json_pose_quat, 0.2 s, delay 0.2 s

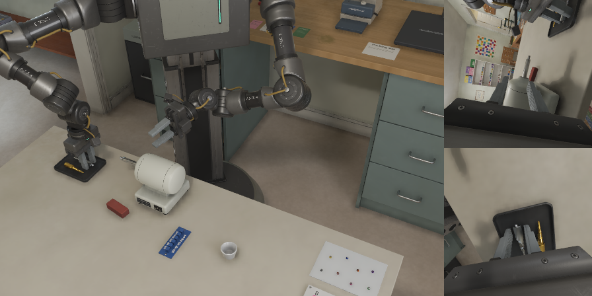R 309 -410 817, 0 0 -100, 75 -67 0, 25. L 387 -188 935, 54 -83 -17, -13 12 -98, 40. Base. Camera 1548 -199 1876, -74 14 -66, 21 98 -3
{"right": {"position": [0.309, -0.410, 0.817], "rotation": [0.000, -0.913, -0.408, -0.001], "gripper": 0.025}, "left": {"position": [0.387, -0.188, 0.935], "rotation": [0.170, -0.234, 0.728, -0.621], "gripper": 0.040}, "base": [0.000, 0.000, 0.000]}

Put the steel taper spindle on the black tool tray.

{"right": {"position": [0.309, -0.410, 0.842], "gripper": 0.028}}
